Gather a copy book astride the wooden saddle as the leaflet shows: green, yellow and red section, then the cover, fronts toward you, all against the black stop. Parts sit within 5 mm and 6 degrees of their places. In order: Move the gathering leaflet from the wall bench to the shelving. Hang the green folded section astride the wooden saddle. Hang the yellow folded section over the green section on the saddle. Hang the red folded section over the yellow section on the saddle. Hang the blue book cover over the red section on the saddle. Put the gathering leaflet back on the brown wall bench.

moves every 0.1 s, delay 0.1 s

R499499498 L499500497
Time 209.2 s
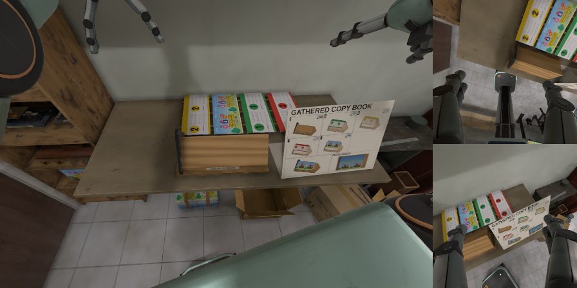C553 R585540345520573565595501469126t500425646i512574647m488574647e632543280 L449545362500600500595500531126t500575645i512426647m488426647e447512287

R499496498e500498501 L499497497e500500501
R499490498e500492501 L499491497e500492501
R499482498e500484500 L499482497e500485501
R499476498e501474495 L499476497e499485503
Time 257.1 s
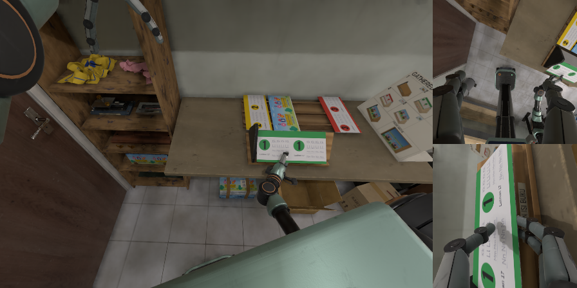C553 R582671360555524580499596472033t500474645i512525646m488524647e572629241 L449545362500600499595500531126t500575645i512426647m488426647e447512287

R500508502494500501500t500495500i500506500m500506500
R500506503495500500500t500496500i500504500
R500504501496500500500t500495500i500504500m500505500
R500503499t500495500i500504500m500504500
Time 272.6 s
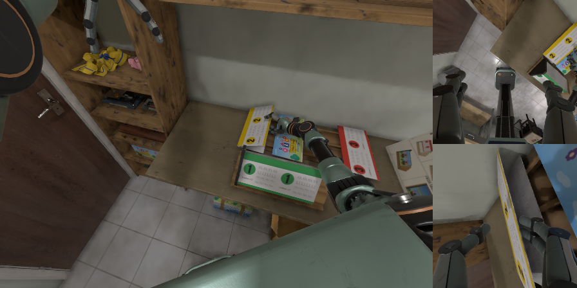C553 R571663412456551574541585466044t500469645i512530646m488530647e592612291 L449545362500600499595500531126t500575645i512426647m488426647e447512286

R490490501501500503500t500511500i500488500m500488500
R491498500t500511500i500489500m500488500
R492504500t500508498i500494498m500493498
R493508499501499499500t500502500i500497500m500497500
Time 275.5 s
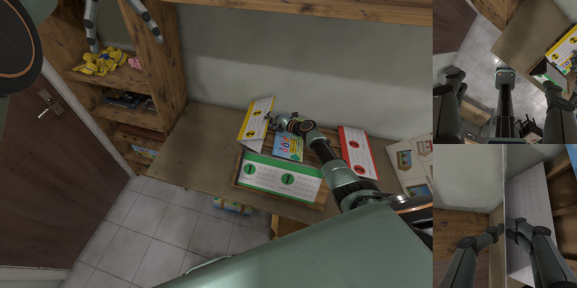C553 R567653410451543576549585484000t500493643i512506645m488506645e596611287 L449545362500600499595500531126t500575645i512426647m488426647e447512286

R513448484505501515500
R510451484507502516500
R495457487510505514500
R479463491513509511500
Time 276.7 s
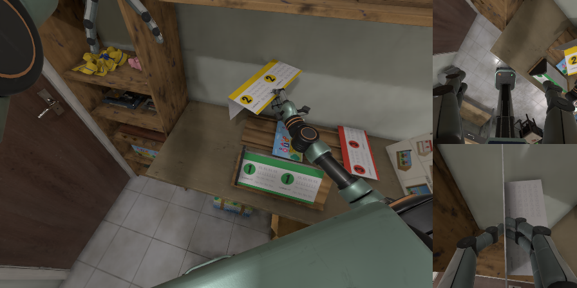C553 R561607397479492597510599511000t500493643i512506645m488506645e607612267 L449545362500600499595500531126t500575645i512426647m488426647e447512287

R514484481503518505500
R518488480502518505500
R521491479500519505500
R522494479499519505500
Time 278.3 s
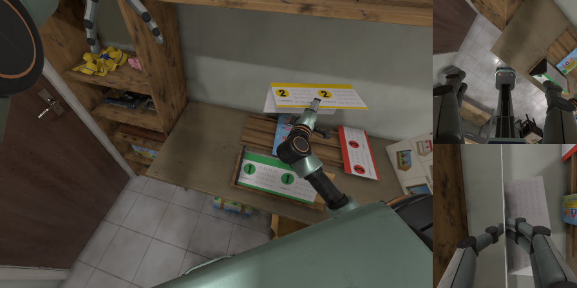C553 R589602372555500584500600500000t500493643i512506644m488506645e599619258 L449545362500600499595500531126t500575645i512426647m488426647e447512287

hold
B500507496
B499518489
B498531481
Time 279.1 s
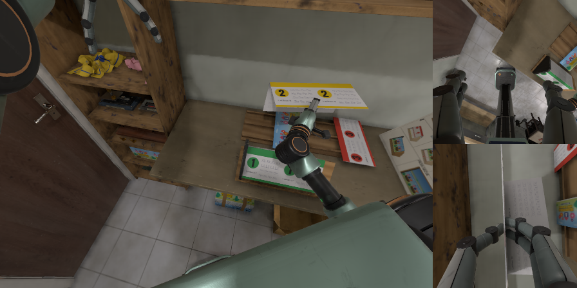C553 R588602372555500583500600500000t500493643i512506644m488506645e597619257 L448544362500600499595500531126t500575645i512426647m488426647e446511286

B497563462
B497560464
B498555467
B498545473
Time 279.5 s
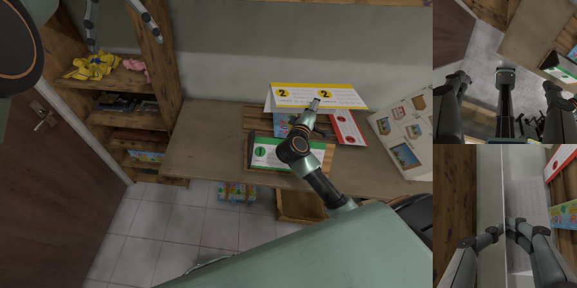C553 R589602373555500583500600500000t500493643i512506644m488506645e599619258 L449545362500600499595500531126t500575645i512426647m488426647e448512287

B498535479
B499523486
B500511493
hold
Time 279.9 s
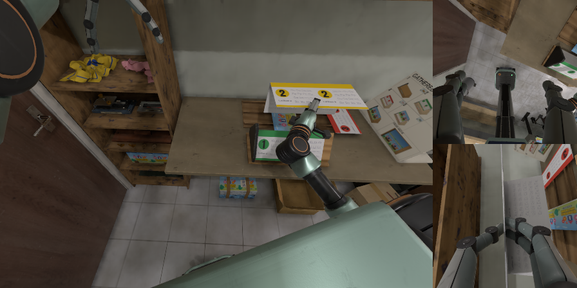C552 R590601373555500583501600500000t500493643i512506644m488506645e601619259 L449545362500600500595500531126t500575645i512426647m488426647e449512288

hold
hold
R499498497
hold
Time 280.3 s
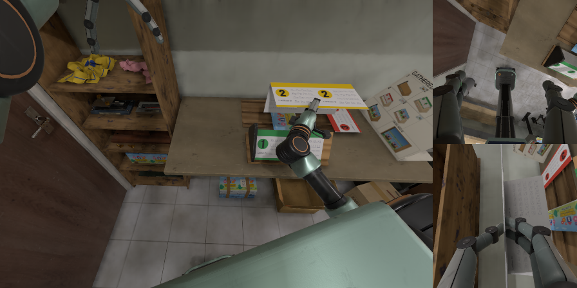C553 R589602372555500583500600500000t500493643i512506644m488506645e598619257 L449545362500600499595501531126t500575645i512426647m488426647e447512286

hold
hold
hold
hold
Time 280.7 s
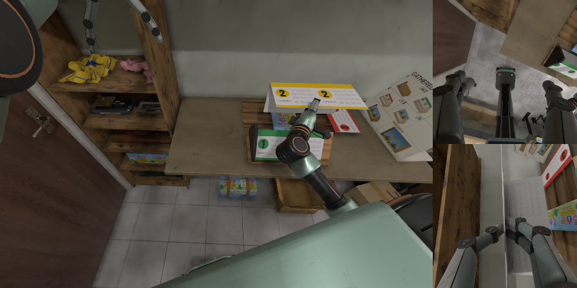C553 R589602372555500583500600500000t500493643i512506644m488506645e599619258 L449545362500600500595500531126t500575645i512426647m488426647e448512287

R500508498
R498518496
R497529495
R497538495
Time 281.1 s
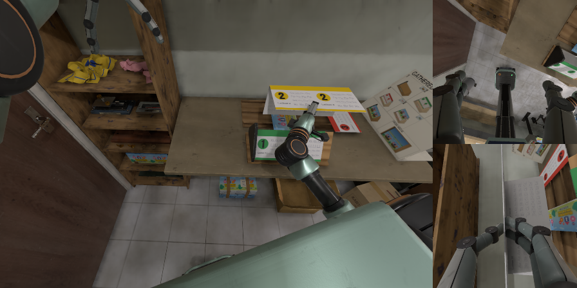C553 R589606372555500583500600500000t500493643i512506644m488506645e596620255 L449545362500600499595500531126t500575645i512426647m488426647e447512287

R498545494
R498546492
R497544488
R496539484
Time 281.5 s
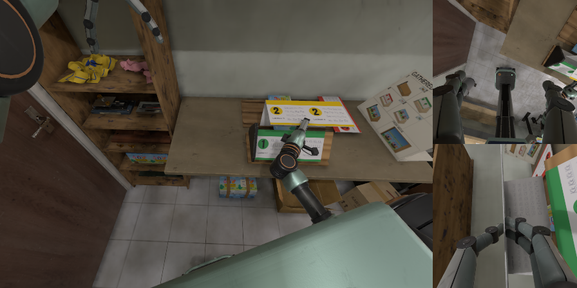C553 R589625370555500583500600500000t500493643i512506644m488506645e588624248 L449545362500600499595500531126t500575645i512426647m488426647e448512287

R496533480t500525484i500477486
R495533477
R495531478
R496529480
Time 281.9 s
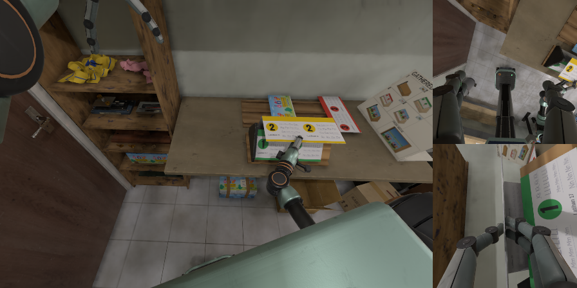C553 R587641362555500583500600500000t500493643i512506644m488506645e581626240 L449545362500600499595500531126t500575645i512426647m488426647e447512287

R494521486
R492513491
R490505496
R489501498
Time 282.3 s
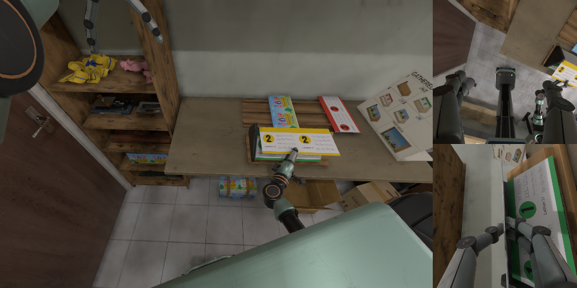C553 R584651357555500583500600500000t500493643i512506644m488506645e576627236 L449545362500600499595500531126t500575645i512426647m488426647e447512287

hold
R497500499t500519489i500482490m500484492
R499503499t500507497i500494498m500494498
R499507499t500499500i500501500m500501500
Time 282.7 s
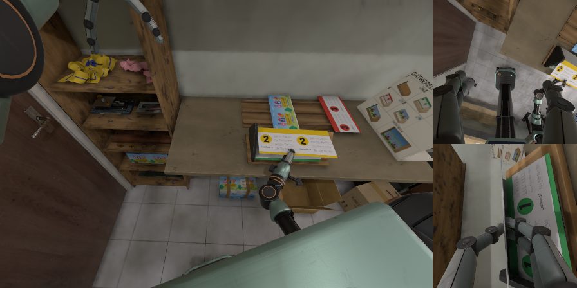C553 R582652356555500583500600500000t500493643i512506644m488506645e573627235 L449545362500600499595500531126t500575645i512426647m488426647e447512287

R499508499498500500500t500498500i500502500m500502500
R499508499496500500500t500501499i500499499m500499499
R499511500494499500500t500500499i500500499m500500499
R500513501493499501500t500497500i500503500m500503500
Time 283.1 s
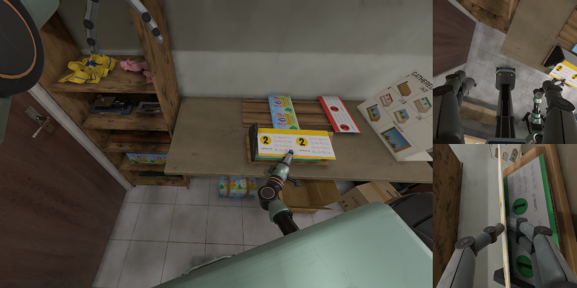C553 R582656356555502583500600497000t500491644i512508645m488507645e572627236 L449545362500600499595500531126t500575645i512426647m488426647e447512287

R500514503493500501500t500488501i500511501m500512501
R500514504492500500500t500492501i500509501m500508501
R499514505491500500500t500490501i500511501m500511501
R499513506491500500500t500495501i500505501m500506501
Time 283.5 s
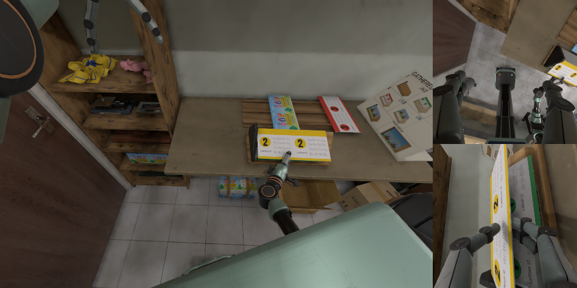C553 R582663358555512583500599486016t500482644i512516646m488515646e572628238 L449545362500600499595500531126t500575645i512426647m488426647e447512287

R500513506491500501500t500493501i500507501m500508501
R500512505492500501500i500504500
R500510504493500500500t500494500i500506500m500507500
R500510503493500500500t500497500i500503500m500504500
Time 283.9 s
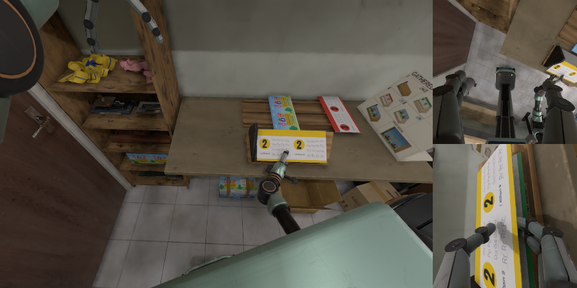C553 R582669361555523581499596473032t500475645i512524647m488523647e572629242 L449545362500600499595500531126t500575645i512426647m488426647e448512287

R500508503494500500500t500495500i500505500m500506500
R500506503495500500500
R500504501496500500500t500495500i500505500m500505500
R500503499m500506500
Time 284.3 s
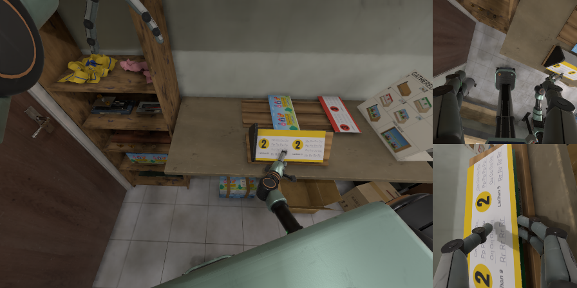C553 R582674363555530578499594465042t500470645i512529647m488527646e572629245 L449545362500600499595500531126t500575645i512426647m488426647e448512287

R500504496499500501500t500496500i500504500m500510501
R499503492m500511501
R499495484503500500500m500507501
R499486476507500499500m500501500
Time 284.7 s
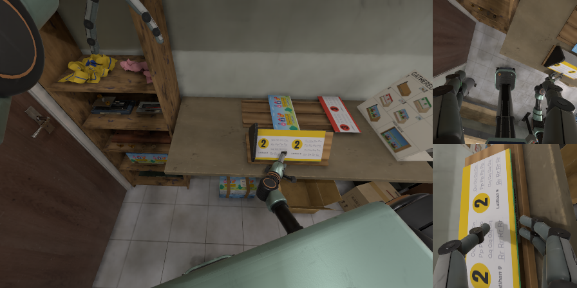C553 R582675361554532577498593462051t500465645i512533647m488534647e572629244 L449545362500600499595500531126t500575645i512426647m488426647e448512287

R499478473510500499500m500498500
R499474472513500500500
R499477478513500500500
R499482485512500499500
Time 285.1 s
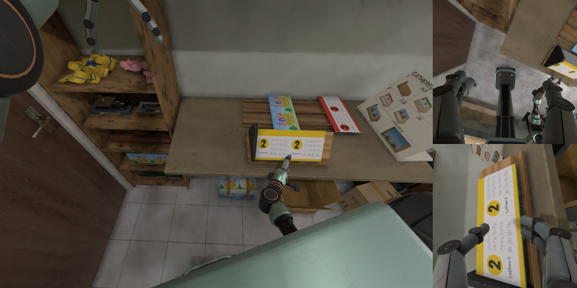C553 R582667351555521581499597475053t500465645i512534647m488535647e573626232 L449545362500600499595500531126t500575645i512426647m488426647e448512287

R499488491508500499500
R499494495504500499500
R500497497
hold
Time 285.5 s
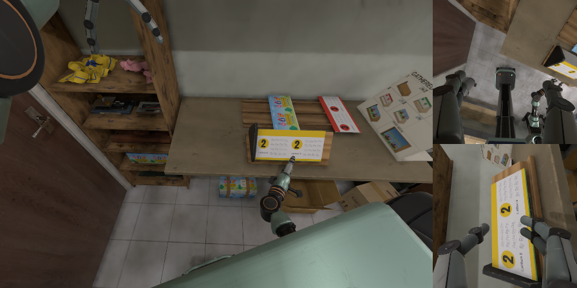C553 R581662347555511583499599487053t500465645i512534647m488535647e572625228 L449545362500600499595500531126t500575645i512426647m488426647e447512287

hold
hold
hold
hold
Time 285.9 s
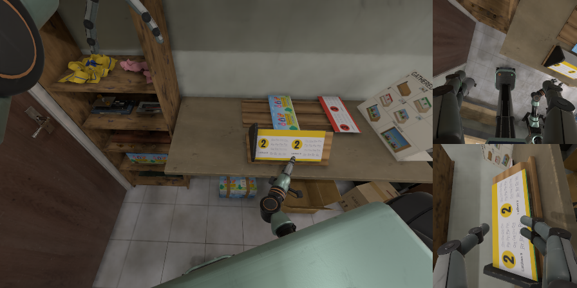C553 R581662346555511583500599488053t500465645i512534647m488535647e572625227 L449545362500600499595500531126t500575645i512426647m488426647e447512287

hold
R499499500
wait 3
R500489498
R499478499
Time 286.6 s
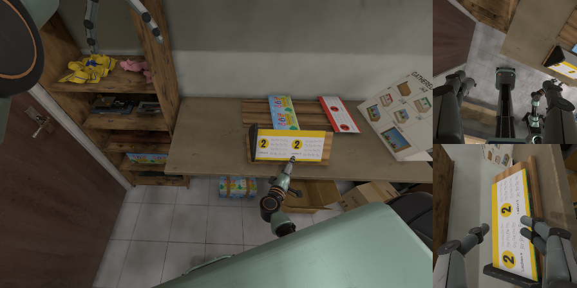C553 R581662347555511583500599487053t500465645i512534647m488535647e572625228 L449545362500600499595500531126t500575645i512426647m488426647e448512287

R496468504502498499500
R492462511503496498500
R485464522505491497500
R478469531507487495500
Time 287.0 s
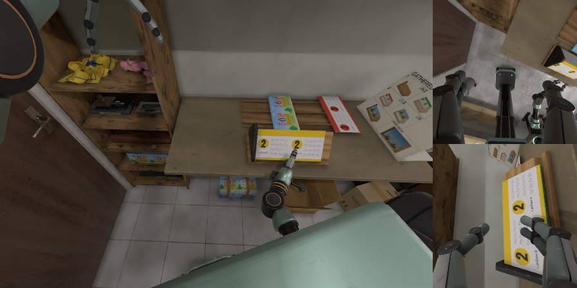C553 R580649349552508585502599489053t500465645i512534647m488535647e574624227 L449545362500600499595500531126t500575645i512426647m488426647e447512287

R475472536508485494500
R475473537508484494500
R475473537508484494500
R475472536508484494500
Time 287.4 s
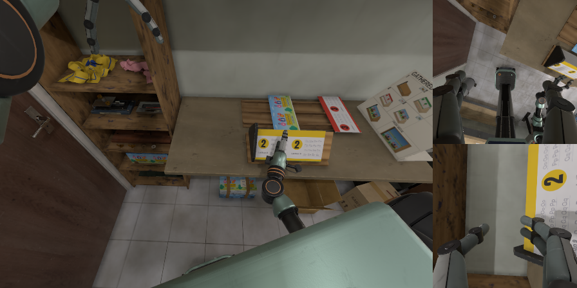C553 R569637364534495594510599501053t500465645i512534647m488535647e576626235 L449545362500600499595500531126t500575645i512426647m488426647e448512287

R475473533506484494500
R473473532506484493500
R473475529505484491500
R472475527504484490500
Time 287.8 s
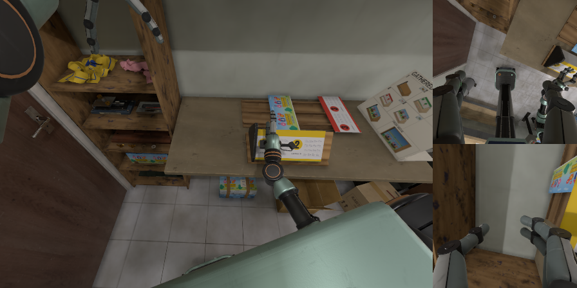C553 R557625380510483598518597515053t500465645i512534647m488535647e578628248 L449545362500600500595500531126t500575645i512426647m488426647e447512287

R473477524503485489500
R474478523502485488500
R475481521501486488500
R477483520500486487500
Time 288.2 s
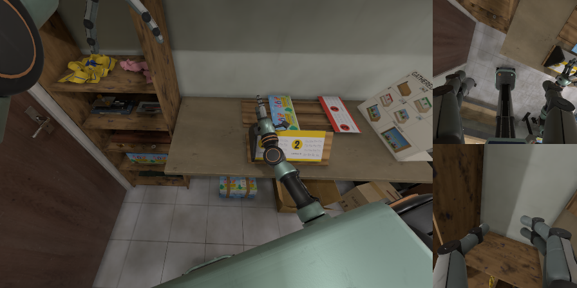C553 R545615392484479596529592525053t500465645i512534647m488535647e581627260 L449545362500600499595500531126t500575645i512426647m488426647e448512287

R480487519498487486500
R482489518497488486500
R486492517496489485500
R490495516495491484500
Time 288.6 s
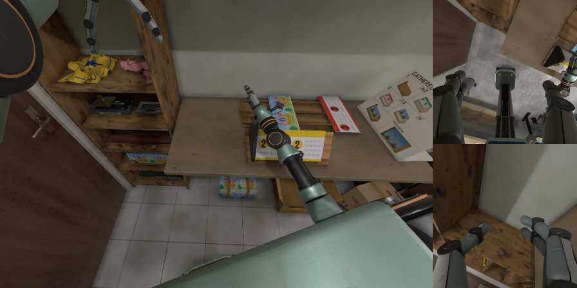C553 R535610401462486592541586530053t500465645i512534647m488535647e583624272 L449545362500600499595500531126t500575645i512426647m488426647e448512287

R494497515494492484500
R498500513493494484500
R503501512492495484500
R507503511491497484500
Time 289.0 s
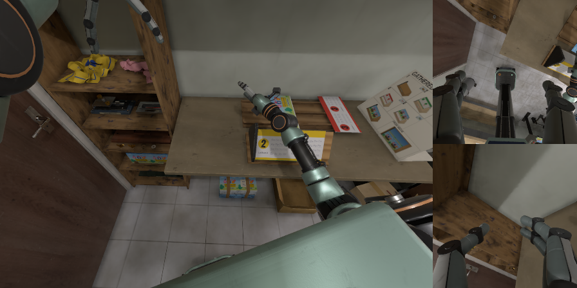C553 R532610408450505587557577529052t500465645i512534647m488535647e585620282 L449545362500600499595500531126t500575645i512426647m488426647e448512286

R511505510490499485500
R515506508489500485500
R519507506488501485500
R522508504488503486500
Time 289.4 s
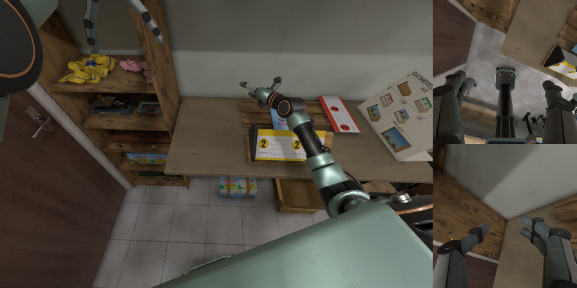C553 R537613413452529583573565520052t500465645i512534647m488534647e587615290 L449545362500600499595500531126t500575645i512426647m488426647e448512286

R524508502488504487500
R526508500488505487500
R528509498488506487500
R529509495487507488500
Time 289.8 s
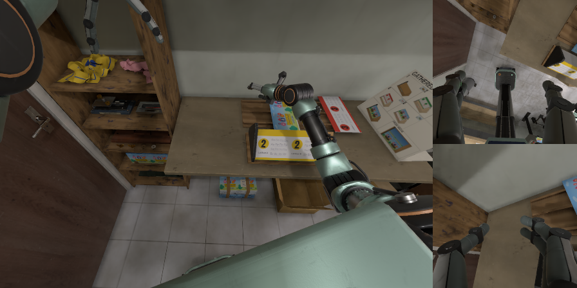C553 R548618415464552577586551505053t500465645i512534647m488534647e589610295 L449545362500600499595500531126t500575645i512426647m488426647e448512286

R529508492487508489500
R529508490487509489500
R528509487487509489500
R527509485488509490500
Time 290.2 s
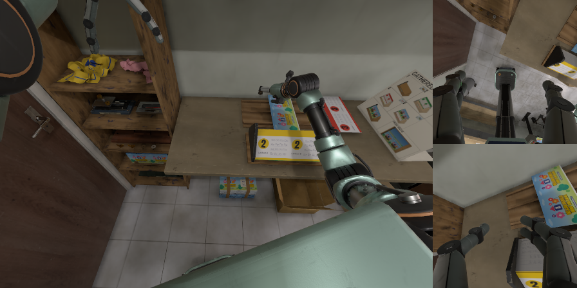C553 R562623412483571569593535486053t500465645i512534647m488534647e590607299 L449545362500600499595500531126t500575645i512426647m488426647e447512286

R522507487490507492500
R515505490493505494500
R507502493496503497500
hold
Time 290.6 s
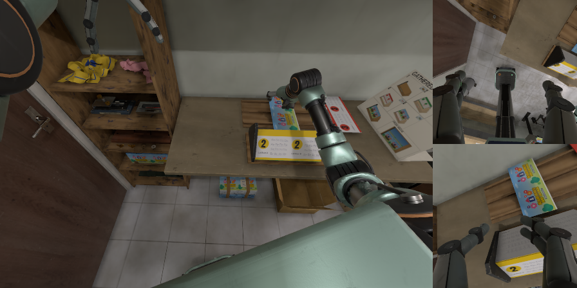C553 R572627407499581558594521472053t500465645i512534647m488534647e590606300 L449545362500600499595500531126t500575645i512426647m488426647e447512286

hold
R499498499
hold
hold
R499498498
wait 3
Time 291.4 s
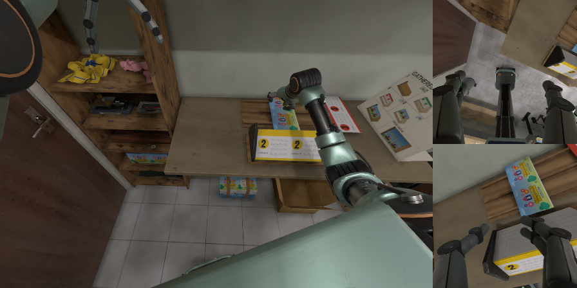C553 R573627406500582557594520471053t500465645i512534647m488534647e590606300 L449545362500600499595500531126t500575645i512426647m488426647e447512286

B500499500
B499494501
B497487502
B495480503
B494475504
